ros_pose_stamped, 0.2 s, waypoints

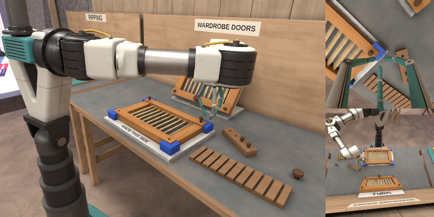R 514 -410 108, -2 1 -100, -1 -100 -1, 28, tips 0 -20 200, 17 11 199, -18 11 200. Base. Camera -345 -696 549, 77 48 -42, 53 -85 0
pose: {position: {x: 0.5138, y: -0.4100, z: 0.1079}, orientation: {x: -1.000, y: 0.003, z: 0.011, w: 0.003}}
gripper: {position: 0.0284}
thumb: {thumb_x: 0.0000, thumb_y: -0.0203, thumb_z: 0.1996}
index: {index_x: 0.0171, index_y: 0.0111, index_z: 0.1994}
middle: {middle_x: -0.0180, middle_y: 0.0110, middle_z: 0.2000}
base: {forward: 0.0000, left: 0.0000, turn_left: 0.000}

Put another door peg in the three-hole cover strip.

pose: {position: {x: 0.5063, y: -0.4928, z: 0.1023}, orientation: {x: -1.000, y: 0.003, z: 0.006, w: 0.001}}
gripper: {position: 0.0289}
thumb: {thumb_x: 0.0000, thumb_y: -0.0207, thumb_z: 0.1994}
index: {index_x: 0.0175, index_y: 0.0112, index_z: 0.1998}
middle: {middle_x: -0.0184, middle_y: 0.0104, middle_z: 0.1996}
base: {forward: -0.0001, left: 0.0000, turn_left: 0.000}
